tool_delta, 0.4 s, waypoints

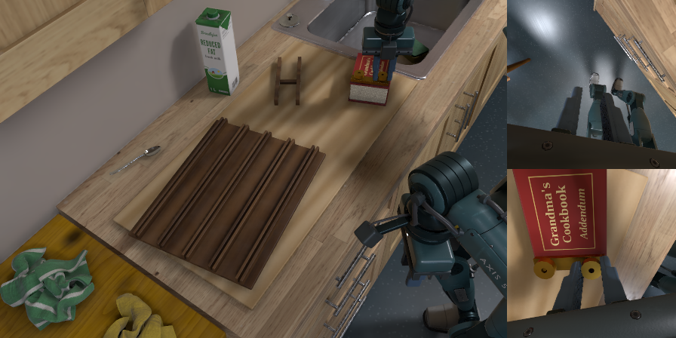R 249 777 941, 0 100 0, 99 0 -12, 22. L 181 673 358, -1 100 0, 1 0 100, 24. Base. Camera 878, -6 76 65, 100 8 0

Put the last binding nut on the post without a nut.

R500500501500500603492 L501501500 B500500500
